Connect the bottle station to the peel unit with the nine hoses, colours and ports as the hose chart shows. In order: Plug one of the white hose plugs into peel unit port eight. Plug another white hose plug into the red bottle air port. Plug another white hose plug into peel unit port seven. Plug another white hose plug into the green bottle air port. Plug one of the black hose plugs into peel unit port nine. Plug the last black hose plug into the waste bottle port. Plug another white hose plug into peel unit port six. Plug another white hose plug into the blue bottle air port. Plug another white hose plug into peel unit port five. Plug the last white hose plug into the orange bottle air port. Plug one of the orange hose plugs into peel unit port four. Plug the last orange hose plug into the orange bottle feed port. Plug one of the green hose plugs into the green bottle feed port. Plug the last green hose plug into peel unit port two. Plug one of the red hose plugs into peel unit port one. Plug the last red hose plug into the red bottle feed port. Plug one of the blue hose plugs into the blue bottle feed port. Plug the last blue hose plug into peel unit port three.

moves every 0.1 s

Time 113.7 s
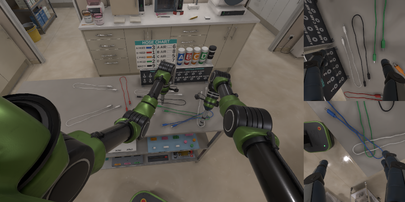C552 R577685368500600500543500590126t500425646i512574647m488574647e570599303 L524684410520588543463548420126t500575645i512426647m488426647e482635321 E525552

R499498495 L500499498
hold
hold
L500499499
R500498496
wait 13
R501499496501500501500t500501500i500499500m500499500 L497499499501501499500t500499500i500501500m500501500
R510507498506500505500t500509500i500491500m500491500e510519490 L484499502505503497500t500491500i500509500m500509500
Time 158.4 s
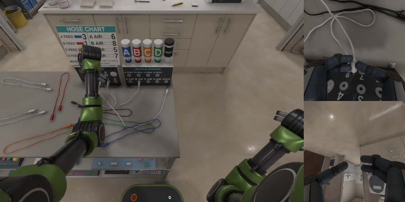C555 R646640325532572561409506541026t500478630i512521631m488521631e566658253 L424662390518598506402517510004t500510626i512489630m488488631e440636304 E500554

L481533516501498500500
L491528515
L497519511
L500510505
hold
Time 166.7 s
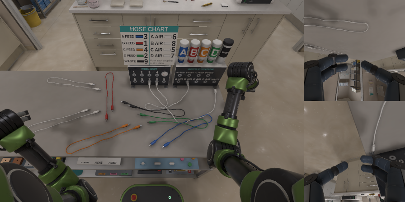C555 R615655376515591539404503529026t500478630i512521631m488521631e568647287 L355641325468572562409495459027t500522629i512479631m488479631e435658252 E500554

B500510500
hold
hold
R495503509495498502500 B500500500
R485505520489496504500
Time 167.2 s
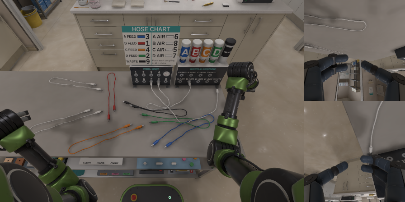C555 R613656377514591538404502528026t500478630i512521631m488521631e567647288 L354640325468572562409494459027t500522629i512479631m488479631e434658252 E500554

R478507530483493506500
R476510533481492506500
R479514531482493506500
R483519525485494505500
R488525516490496503500
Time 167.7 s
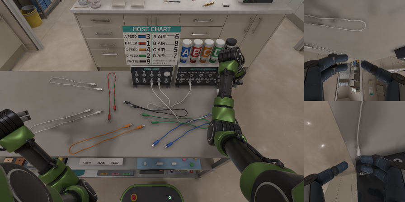C555 R605661390503599514402500518026t500478630i512521631m488521631e569634305 L354641325468572562409495459027t500522629i512479631m488479631e435658252 E500554

R493529508
R497529502
R500524500
R500515499
hold
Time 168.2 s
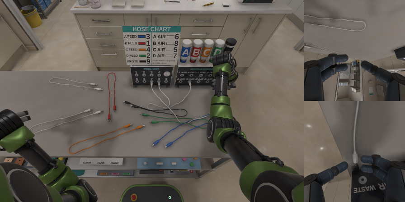C555 R603673392502600510401500517026t500478630i512521631m488521631e568633306 L354641325468572562409495459027t500522629i512479631m488479631e435658252 E500554

hold
hold
hold
R500504499t500502499i500498499m500498499
R499509499499501501500t500509495i500493497m500493497
R499514499t500503499i500498499m500498499
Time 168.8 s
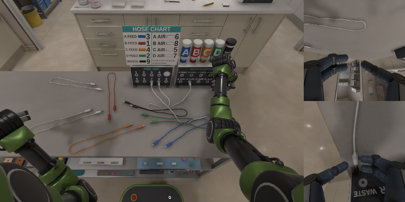C555 R603674392502599510401500517024t500479629i512520630m488520630e568634306 L354641325468572562409495459027t500522629i512479631m488479631e435658252 E500554

R499515500500501500500t500509496i500493498m500493498
R499514499t500499503i500500502m500500502
R499511499t500504499i500497499m500497499
R500506499t500496503i500502502m500502502
Ri500501501m500501501
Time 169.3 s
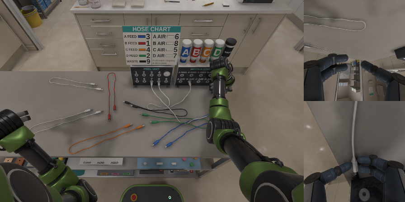C555 R602680392502600510402500518013t500485628i512515629m488515629e568634305 L354641325468572562409495459027t500522629i512479631m488479631e435658252 E500554

hold
hold
R500500499t500504500i500496500m500496500
R500501499i500495500m500495500
R500502499t500505500i500495500m500495500
